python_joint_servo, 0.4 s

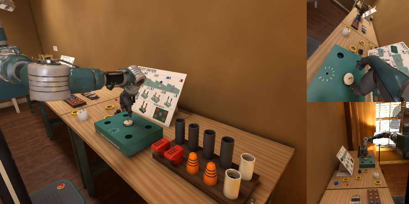R joints 76 88 -87 98 124 -66 -75, 420 -365 130, 0 1 -100, 28 96 1, 55, tips 16 12 125, 24 81 125, 6 82 125, -10 40 66, -22 39 59. Torso joints 611. Base. Camera -31 -1044 498, 63 68 -37, 72 -69 -5
arm.servo_j([1.327, 1.537, -1.510, 1.717, 2.169, -1.148, -1.302])
arm.gripper.move(0.055)
arm.move_thumb(0.016, 0.012, 0.125)
arm.move_index(0.024, 0.081, 0.125)
arm.move_middle(0.006, 0.082, 0.125)
arm.move_ring(-0.010, 0.040, 0.066)
arm.move_little(-0.022, 0.039, 0.059)
torso.move(0.611)
base.move(0.000, 0.000, 0.000)

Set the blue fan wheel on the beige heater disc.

arm.servo_j([1.328, 1.536, -1.509, 1.722, 2.164, -1.147, -1.293])
arm.move_index(0.024, 0.082, 0.125)
arm.move_little(-0.021, 0.039, 0.059)
base.move(0.011, 0.040, -0.028)
